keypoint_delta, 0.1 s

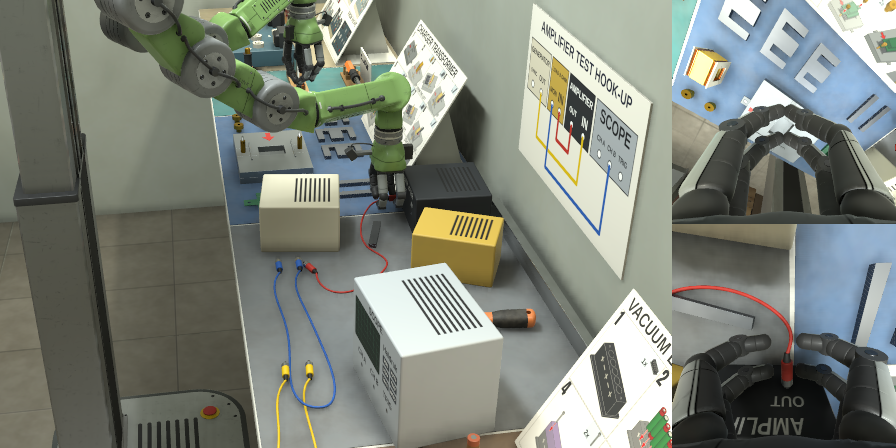R 107 984 1850, -1 100 0, -16 0 99, 23, tips 18 -20 130, 18 20 131, -18 20 130, -18 -19 130. L -76 826 2191, 0 100 0, 70 0 -72, 0, tips 18 7 146, 18 -6 146, -18 -7 146, -18 6 146. Base. Camera 1014, 0 49 87, 100 0 0

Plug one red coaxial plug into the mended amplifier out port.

R498500501499500505500500496t500502500i500497500m500497500r500502500 L500500500t500497499i500503498m500503498r500497498 B500500500
